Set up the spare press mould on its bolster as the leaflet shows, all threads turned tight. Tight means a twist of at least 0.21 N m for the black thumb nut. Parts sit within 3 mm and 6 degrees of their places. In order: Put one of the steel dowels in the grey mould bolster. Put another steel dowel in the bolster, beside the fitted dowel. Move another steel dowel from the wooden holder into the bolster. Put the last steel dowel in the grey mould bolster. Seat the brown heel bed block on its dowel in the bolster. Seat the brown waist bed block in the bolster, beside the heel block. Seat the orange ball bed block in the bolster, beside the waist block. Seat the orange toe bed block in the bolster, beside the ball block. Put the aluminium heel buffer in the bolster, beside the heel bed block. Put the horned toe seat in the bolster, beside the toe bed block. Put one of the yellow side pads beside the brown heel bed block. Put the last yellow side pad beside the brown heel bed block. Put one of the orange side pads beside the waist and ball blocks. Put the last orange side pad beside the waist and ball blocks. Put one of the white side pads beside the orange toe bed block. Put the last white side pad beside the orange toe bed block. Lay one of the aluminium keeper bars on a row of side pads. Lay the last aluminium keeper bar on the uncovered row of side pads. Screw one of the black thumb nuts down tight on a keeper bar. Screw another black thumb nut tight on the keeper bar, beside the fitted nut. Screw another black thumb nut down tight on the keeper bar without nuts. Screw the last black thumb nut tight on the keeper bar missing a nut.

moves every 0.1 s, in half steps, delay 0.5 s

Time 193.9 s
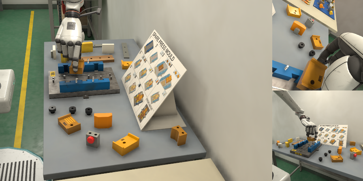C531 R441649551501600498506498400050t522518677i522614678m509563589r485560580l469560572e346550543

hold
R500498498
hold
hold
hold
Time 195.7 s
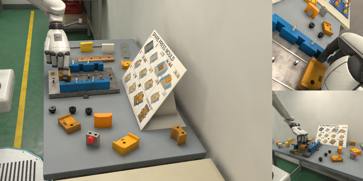C531 R426669562499600498525499403050t522518677i522614678m509563589r485560580l469560572e343550543

hold
R500500498t502525497i502475497m500501500r500501499
Rt500508499i500491499
Rt500499500i500501500m500499500r500499500
Rt500499500i500501500m500499500r500499500
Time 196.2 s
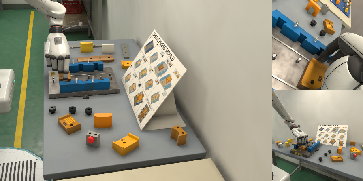C531 R426672562499600498525499403050t522518677i522614678m509563589r485560580l469560572e344550544

Rt500499500i500502500
Rt500499500i500502500
Rt500495500i500505500m500500503r500500502l500499502
Rt500493500i500506500m500499508r500499505
Rt500495500m500499508l501497507
Rm500500509r500498509l501499504
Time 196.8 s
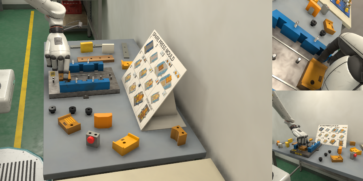C531 R426672562500600498525499403054t522515677i521617678m509563589r486560580l469560572e344550544

R498494500t500501500m500500508l501498507
R498474500t500501500m500500506r500499506l501499506
R503452492r500500503l501498504
R508438462500496500500m500500501r500500502l500500502
R517438429498490500500l500500501
R525462395500484500500m500500501
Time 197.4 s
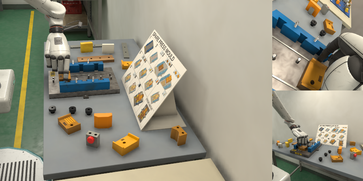C531 R426672562499600498525499403063t522509677i521623678m509562600r486557589l469557578e344550544

R530488376500480500500
R533498364498478498500
R533500366496478498500
R530500370496480498500
R530500372496482496500
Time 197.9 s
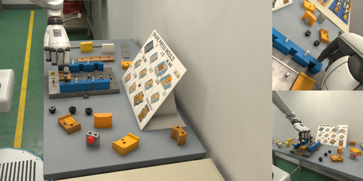C531 R429658548499600499532500405062t521509677i521623678m509562605r486557593l469555584e332550536

R530500374494482496500
R530502372494480496500
R528522382496482496500
R522546399496486496500
R516560435496492496500
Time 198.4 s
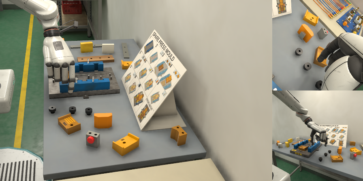C531 R438658516499600501550501413062t521509677i521623678m509562606r486557593l470555584e324551537

R506558472
R498536496496500498500
R498512500496500498500
hold
hold
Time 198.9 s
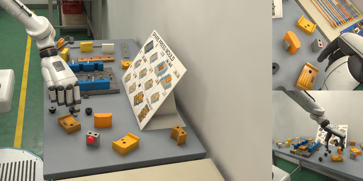C531 R445665485499600500564501423062t521509677i521623678m509562606r486557593l470555584e335550539

R500514498
R502528496
R502534498
R500528500
R498516502
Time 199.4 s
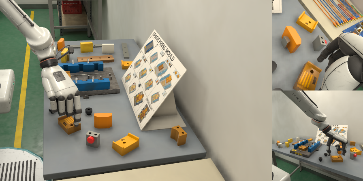C531 R446671483501600498564498423062t521509677i521623678m509562606r486557593l470555584e341550537

hold
hold
hold
hold
Rt500505500i500495500
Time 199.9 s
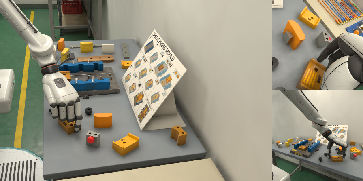C531 R446678483500600498564498423062t521509677i521623678m509562606r486557593l470555584e346550535

hold
Rt500505500i500495500
Rt500504500i500495500
Rt500504500i500495500
Rt500499500i500499500
Rt500510499i501489499m500500498r500500499l501500499
Rt501523498i502478498m500499495r500500496l501501496
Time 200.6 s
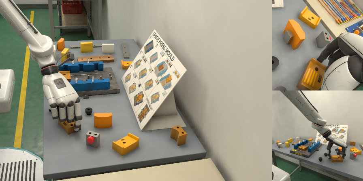C531 R446679483501600498564498423056t522513677i521619678m509562606r486557593l470555584e346550535

Rt502533495i503469495
Rm500500495r500500496l501501496
R500486500t502534494i503467494m500500495r500500496l501501497
R500462498t502533495m500500496r500501496l501501497
R500426498m500500496r500501496l500501497
R500396502498500500500m500500496r500501496l500500497
